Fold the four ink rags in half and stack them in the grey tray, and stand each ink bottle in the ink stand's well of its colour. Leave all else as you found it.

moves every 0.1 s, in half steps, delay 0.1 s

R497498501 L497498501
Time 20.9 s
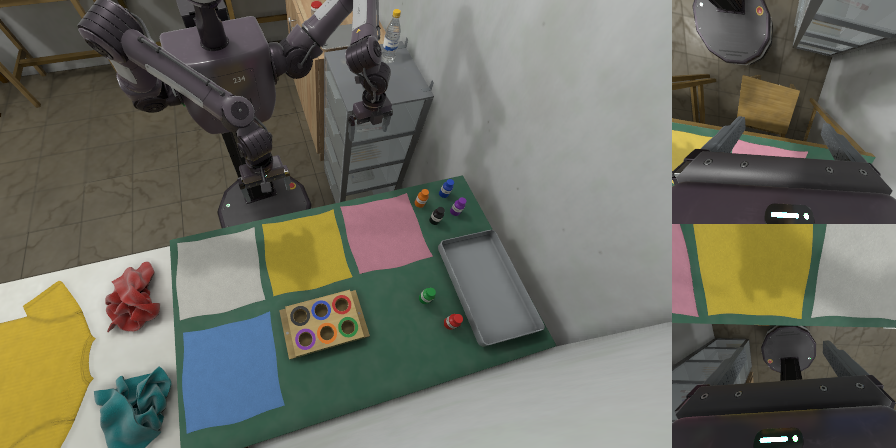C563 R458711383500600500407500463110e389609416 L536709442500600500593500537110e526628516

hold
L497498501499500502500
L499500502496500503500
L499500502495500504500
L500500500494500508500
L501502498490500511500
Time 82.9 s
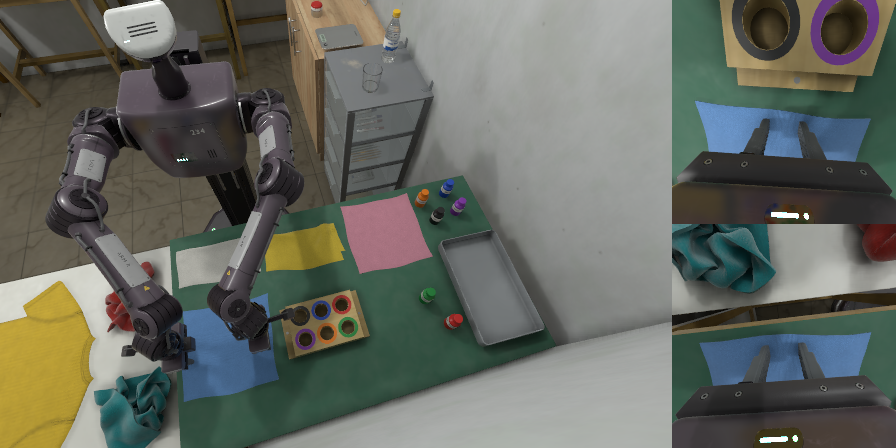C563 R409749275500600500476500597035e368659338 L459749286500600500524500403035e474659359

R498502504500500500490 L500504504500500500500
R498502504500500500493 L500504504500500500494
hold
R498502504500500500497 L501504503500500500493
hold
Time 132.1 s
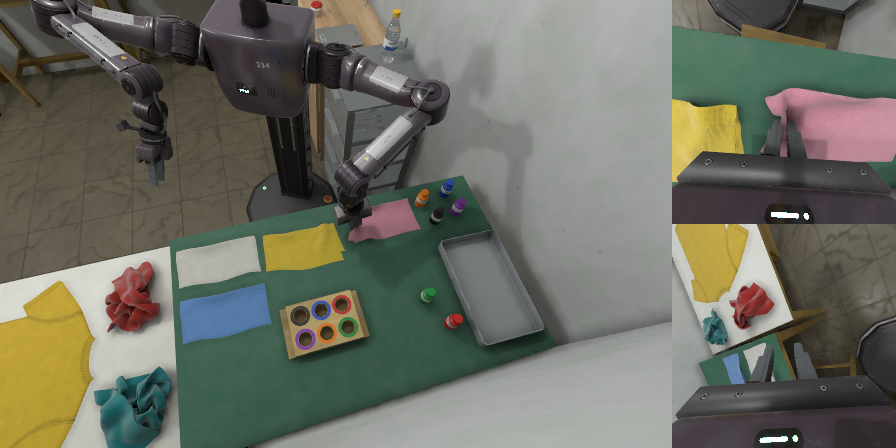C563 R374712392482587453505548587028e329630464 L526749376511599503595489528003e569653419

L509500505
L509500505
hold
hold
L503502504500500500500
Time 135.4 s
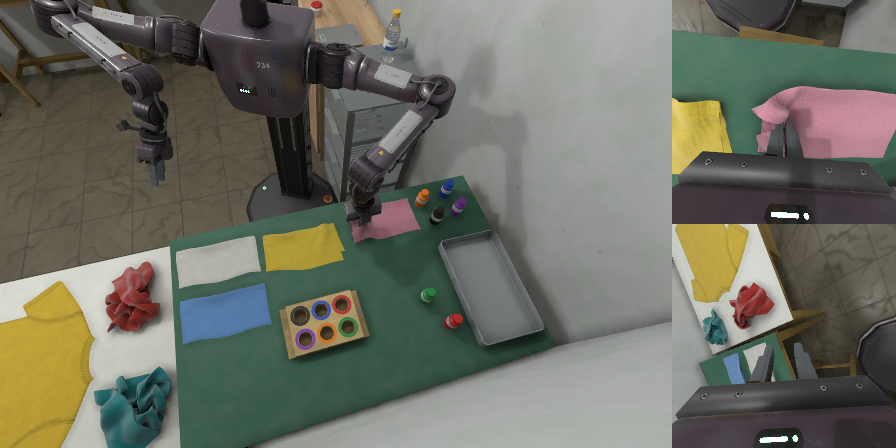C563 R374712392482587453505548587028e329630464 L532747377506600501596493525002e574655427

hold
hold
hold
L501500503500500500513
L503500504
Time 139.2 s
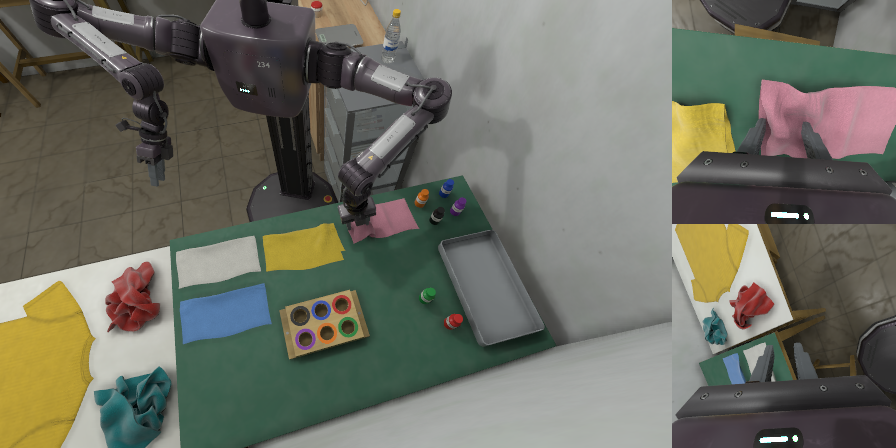C563 R374712392482587453505548587028e329630464 L528748376512599503596488525051e570653420

hold
L493502501
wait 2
L499502502500500500509
L501502503
L503502504
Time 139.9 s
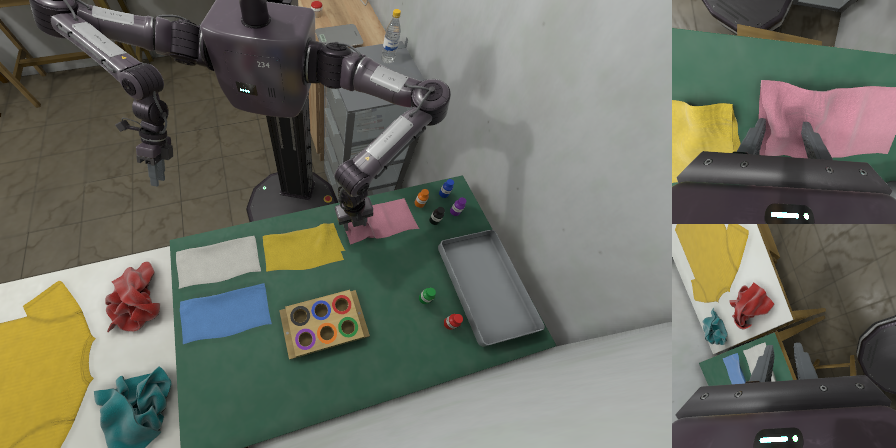C563 R374712392482587453505548587028e329630464 L527748375512599503596488525051e569653419

L503502504
L503504504498500504500
L499506502497502510500
L499506502496502512500
L499506502497500510500
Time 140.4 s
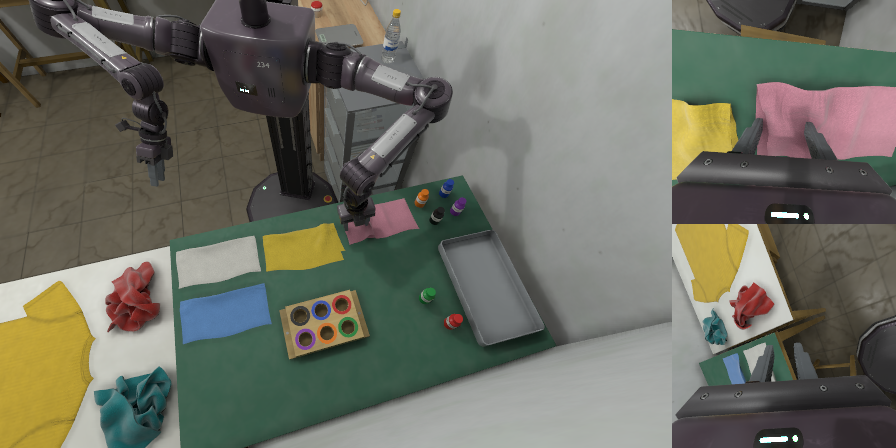C563 R374712392482587453505548587028e329630464 L527748376506600501597494525059e572654423

L498504504499500506500
hold
L499502502500500500500
L499502502500500500494
hold
hold
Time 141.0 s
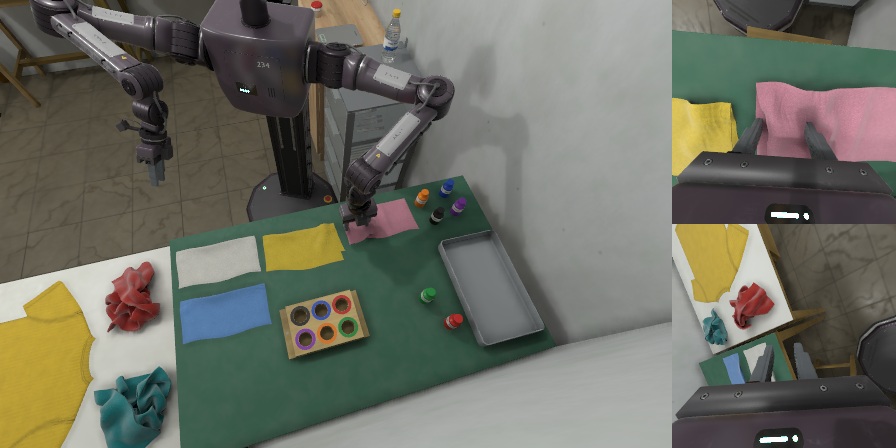C563 R374712392482587453505548587028e329630464 L527749376503600500597497525060e573655425

hold
hold
hold
L501500503501500498494
L504500505
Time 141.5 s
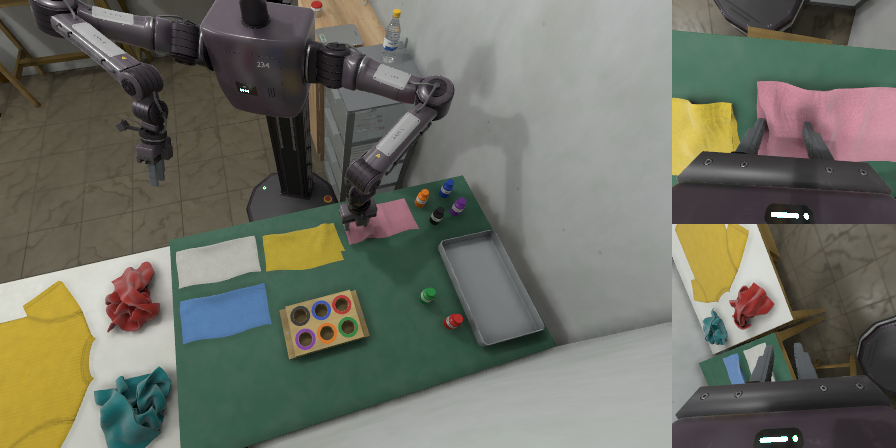C563 R374712392482587453505548587028e329630464 L527749375503600501597497525048e573655425

L506502505501500498494
L508502506
L509502505499500497493
L511502506
L511502506501500498494
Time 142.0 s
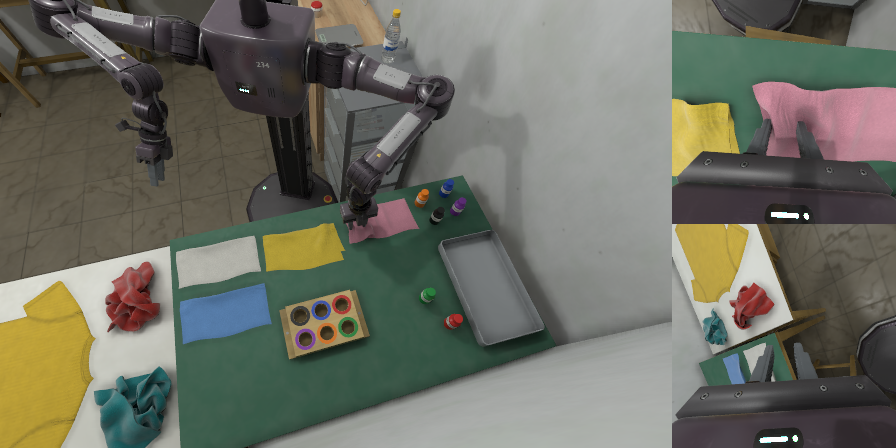C563 R374712392482587453505548587028e329630464 L528749376503600500597497525035e573655426

L509502505
L509500505501500498494
L511500506
L511502506500500496493
L509502505
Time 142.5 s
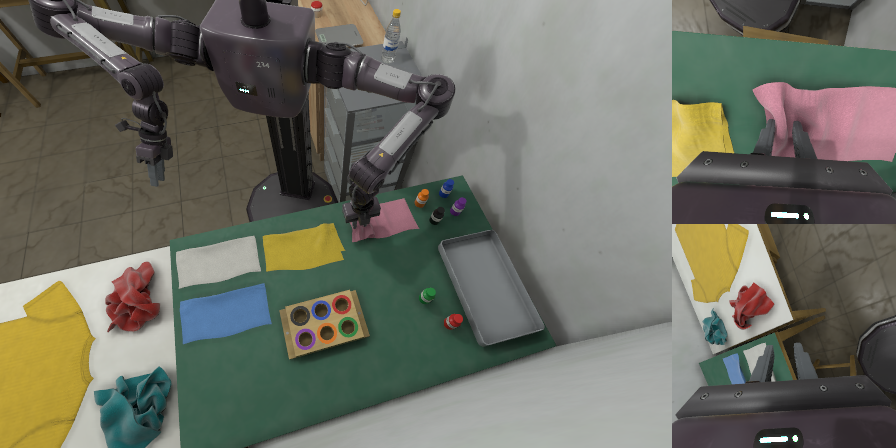C563 R374712392482587453505548587028e329630464 L530749376504600501597496525018e574656427

L509502505502500496491
L509502505502500496491
L509500505500500496500
L511500506502500492495
L513500505502500492500
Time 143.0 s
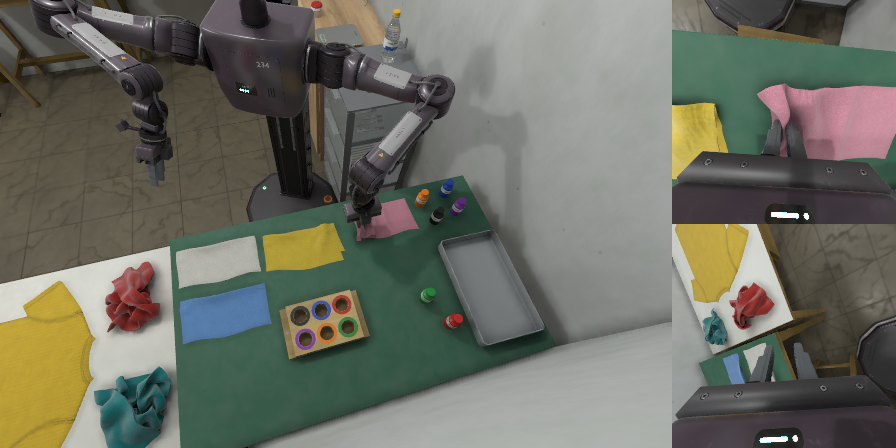C563 R374712392482587453505548587028e329630464 L532749377508600502597492525003e574655426

L509498505501500494500
L506498505
hold
hold
hold
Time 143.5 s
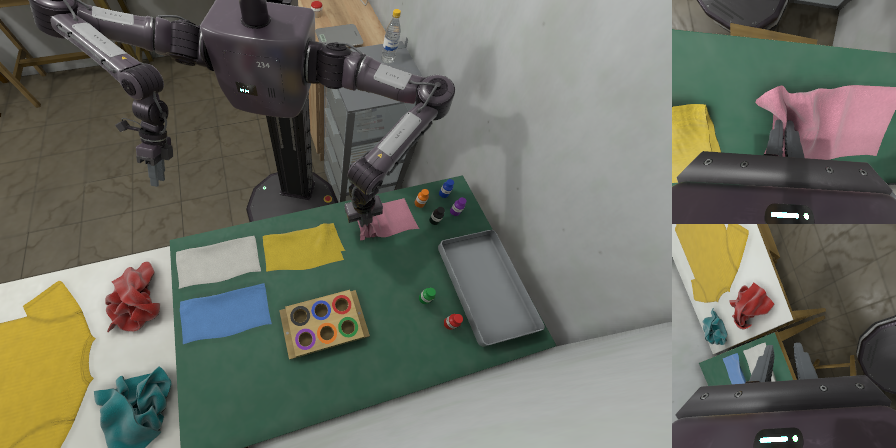C563 R374712392482587453505548587028e329630464 L534749378511599502596489525003e574655426

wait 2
L500496500
L499492502
L499492502
L499492502
L497488501499500502500
L494484499498500504500
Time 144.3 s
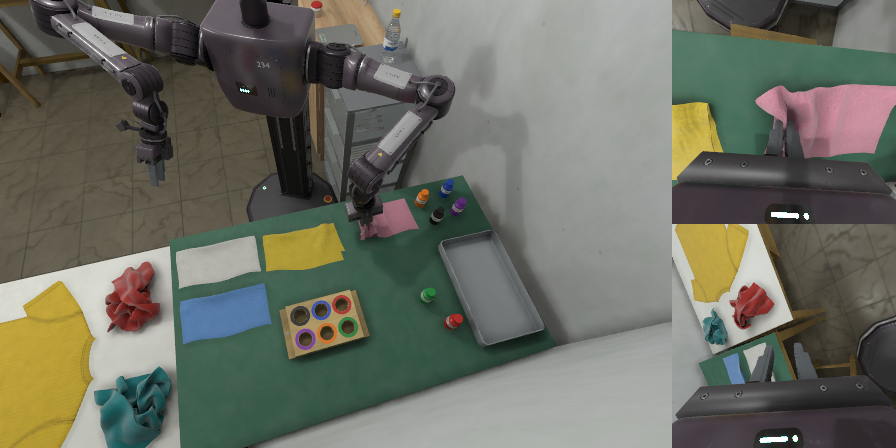C563 R374712392482587453505548587028e329630464 L534747377510599502596489525003e574655427

L491482500496500503500
L491482500495500504500
L491482500495500504500
L491482500495500504500
L491482500495500504500
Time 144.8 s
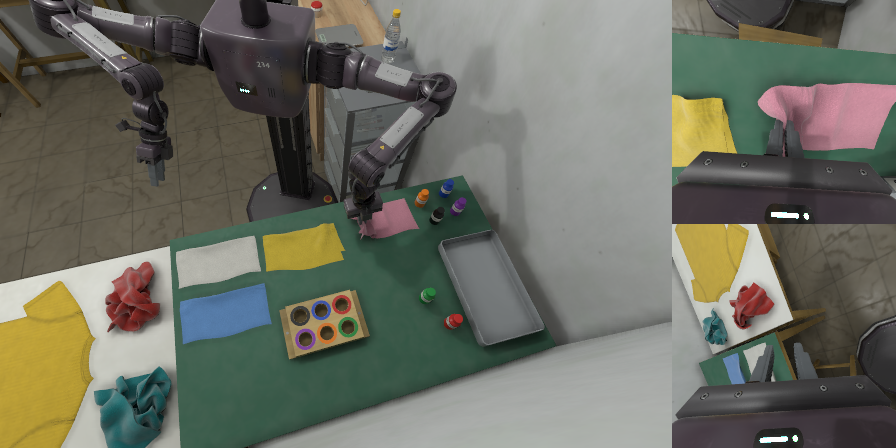C563 R374712392482587453505548587028e329630464 L531742377506600498597494525003e575655430

L494484499495500504500
L496490500
hold
hold
hold
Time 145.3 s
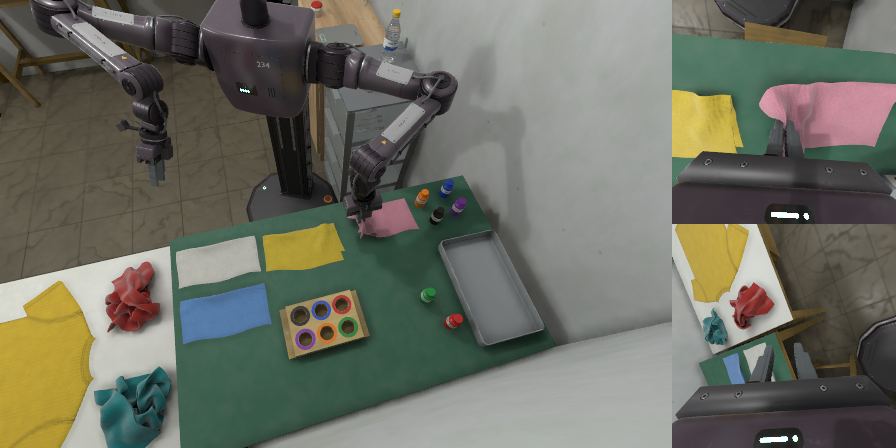C563 R374712392482587453505548587028e329630464 L530740376505600496597497525003e576655431

L506490501496502503500
L513482498489506503500
L519472494485512503500
L524466492480516503500
L527464492479516505500
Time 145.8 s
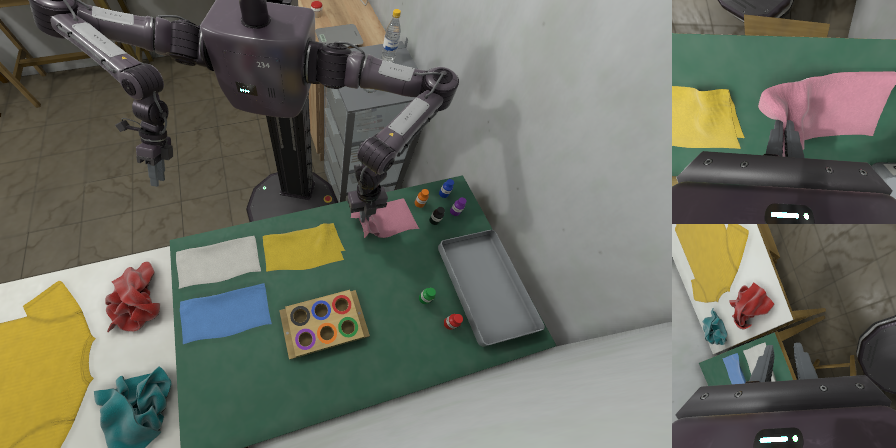C563 R374712392482587453505548587028e329630464 L535735375501599486599502517003e579659441

L526464489478516507500
L524464488478516507500
L524462488479516505500
L524462488480516499500
L523464487483516493500
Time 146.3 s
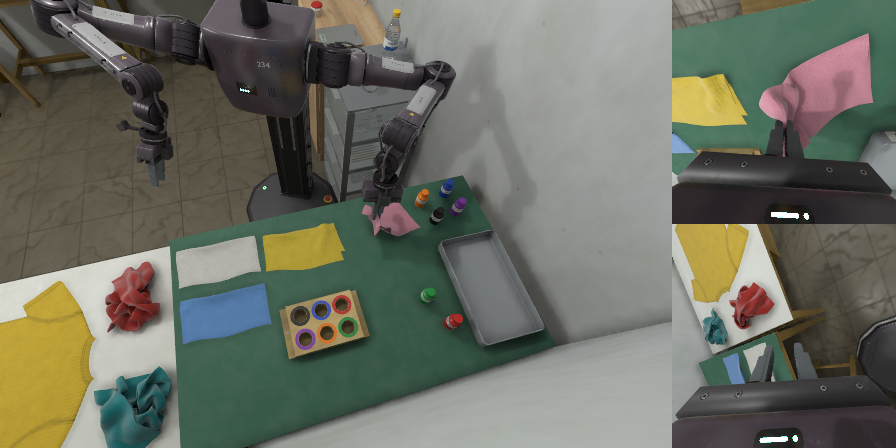C563 R374712392482587453505548587028e329630464 L542725371493594467600507501003e582666457

L522464484484518487500e501492514
L522464484485518485500e500488509
L520466483485518485500e500490509
L521464482485518485500e500488509
L521466486486518484500e500490509
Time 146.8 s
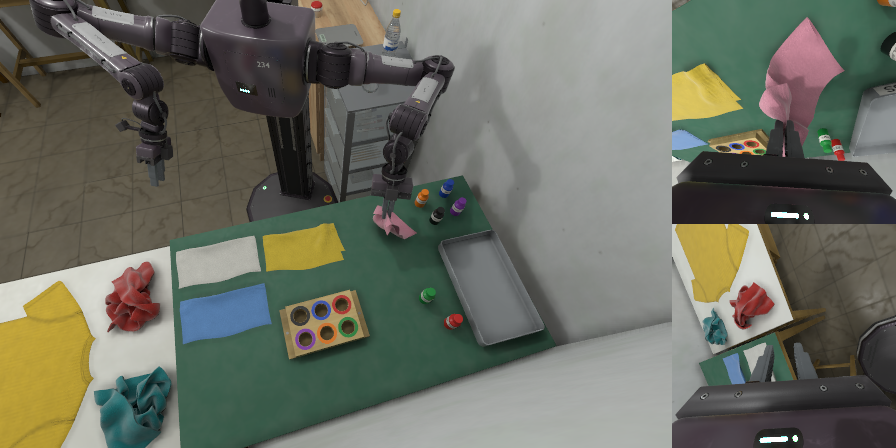C563 R374712392482587453505548587028e329630464 L548715366498589455598493483003e582664462

L520464483485516485500e501490514
L520464483485518485500
L520462483486518484500
L520462483485516485500
L520464483485518485500
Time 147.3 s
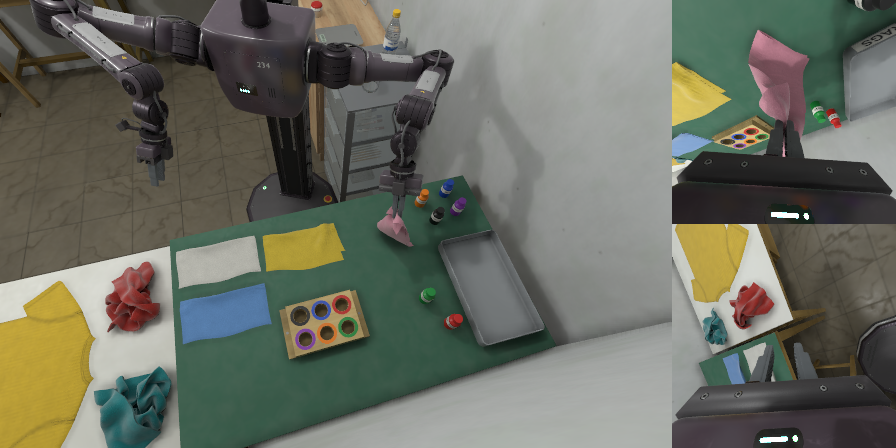C563 R374712392482587453505548587028e329630464 L554705361502582443592476470003e582664466

L520464483485518485500
L520464483485518485500
L520464483485518485500
L520466483486516484500
L524470483489516483500
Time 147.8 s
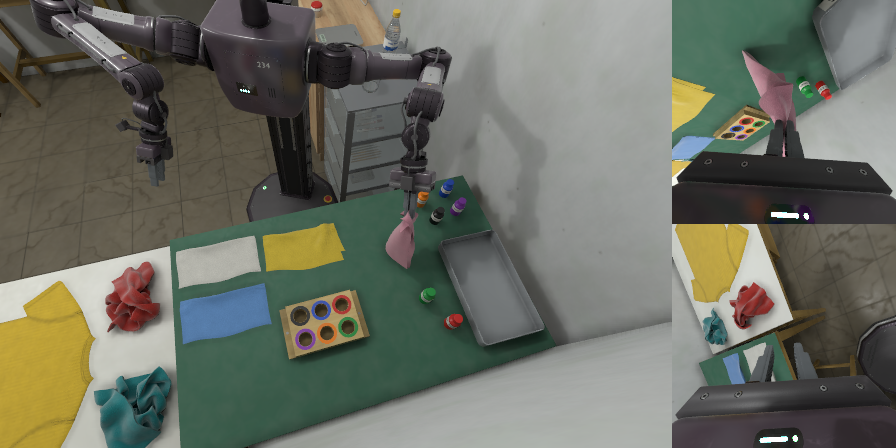C563 R374712392482587453505548587028e329630464 L560696355503573432581459459003e581665470

L530476482490516481500
L535480480492514480500e500504496
L540482480494512477500e501504489
L542486481495512475500
L543490482495512475500
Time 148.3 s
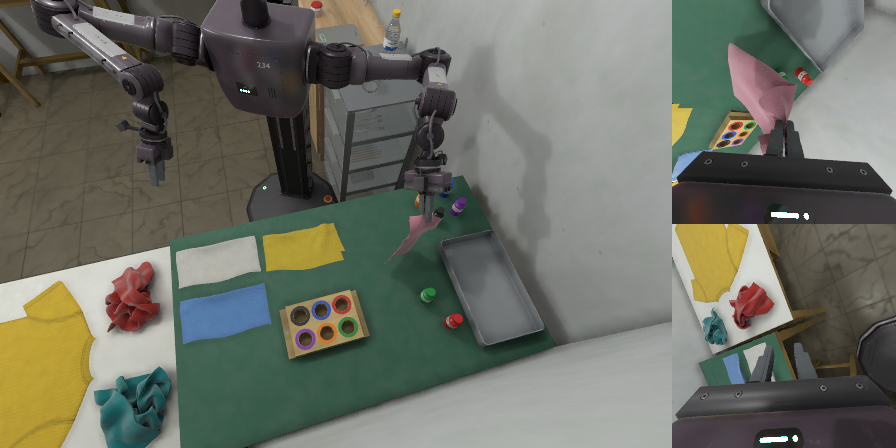C563 R374712392482587453505548587028e329630464 L571692349507568427565441452003e581665470

L544486480494512477500
L544486480494512477500
L543488482494512477500
L542488481495512475500
L542488479495512475500
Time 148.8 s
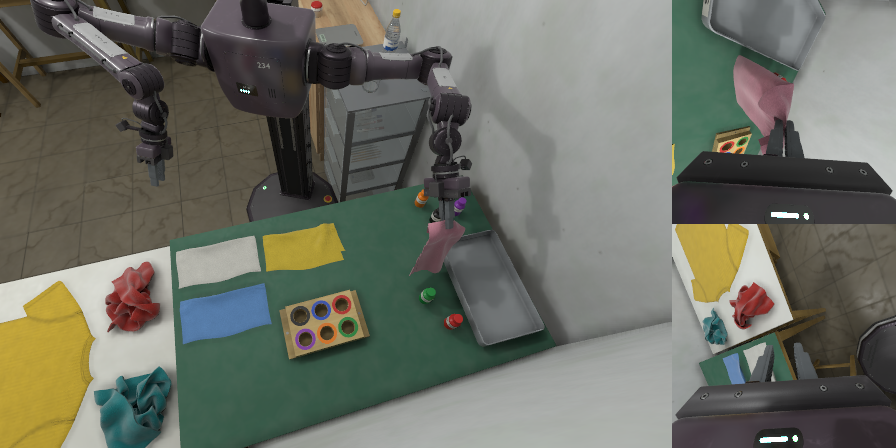C563 R374712392482587453505548587028e329630464 L583689343513562423544426449003e581664469

L542488481494510477500
L534490486496508482500
L523492492498506487500
L511494497497504492500
hold
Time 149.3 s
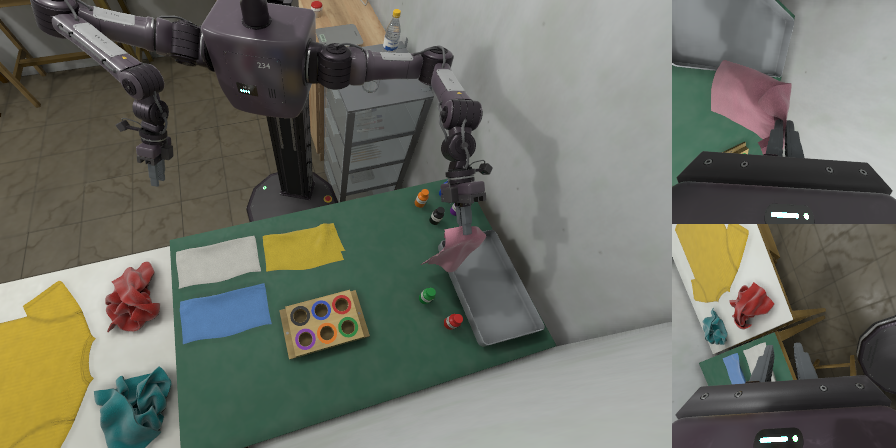C563 R374712392482587453505548587028e329630465 L592687339516557420528419448003e582663468

hold
hold
hold
hold
L496496503
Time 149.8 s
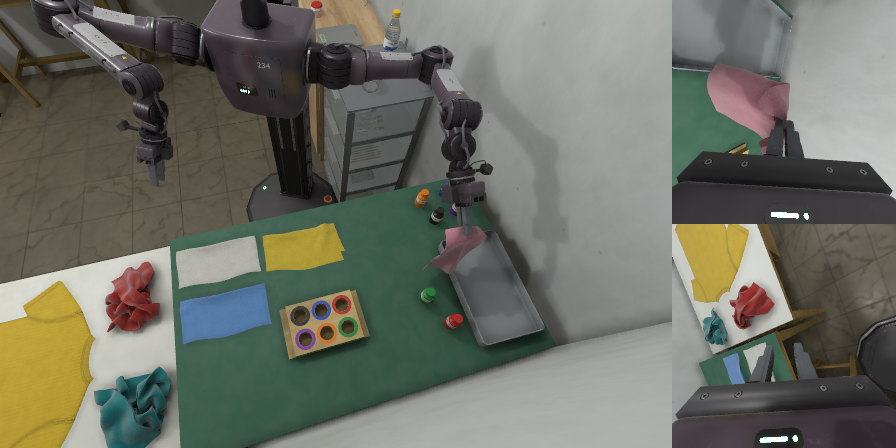C563 R374712392482587453505548587028e329630465 L592687339517557420528419448003e581663469

hold
hold
hold
hold
hold
